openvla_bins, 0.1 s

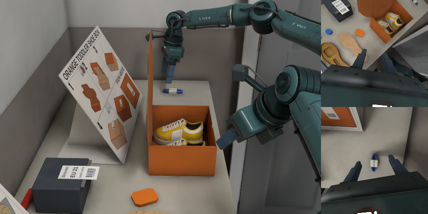R 22 -117 1444, -17 88 44, -20 -46 86, 78. L 145 63 786, -36 45 82, 81 -28 51, 46. Base. Camera 655, 0 -88 -48

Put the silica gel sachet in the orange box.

128 128 128 128 128 128 182 128 128 128 128 128 128 107 133 117 131
